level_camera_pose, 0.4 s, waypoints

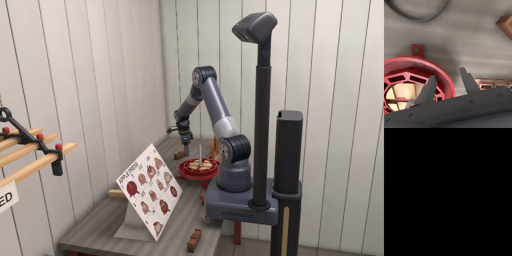R -52 701 1729, 10 99 3, -11 -2 99, 51. Base. Camera 817, -1 31 95, 100 3 0
R487675682510599503489498599051 B500500500

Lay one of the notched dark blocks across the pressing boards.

R477678711513599511450497586051
